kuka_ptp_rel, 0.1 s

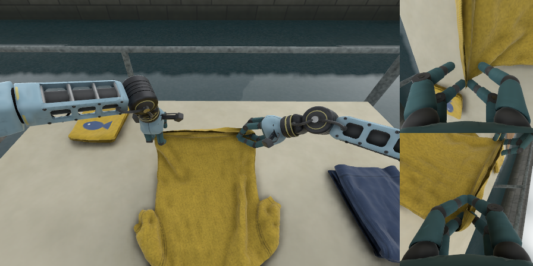R joints 85 60 -101 100 -63 30 148, 560 -146 144, 39 68 -63, 45 45 77, 0, tips 19 -3 131, 19 6 133, -19 8 134, -19 -6 132. L joints 102 34 -112 94 -101 64 -116, 577 137 136, 36 1 -93, -93 0 -36, 40, tips 19 28 131, 19 -28 131, -19 -8 130, -19 9 130. Torso joints 691. Base. Head 0 46. Camera 135 -1 593, 69 0 -72, 0 -100 0

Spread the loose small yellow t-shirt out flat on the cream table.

R: PTP_REL {A1 -1.08, A2 -2.02, A3 0.36, A4 -3.18, A5 1.04, A6 0.35, A7 -1.00}
R: GRIP(0.1)
L: PTP_REL {A1 -1.37, A2 -1.49, A3 -0.02, A4 -3.09, A5 0.10, A6 -0.97, A7 -1.27}
L: GRIP(39.7)
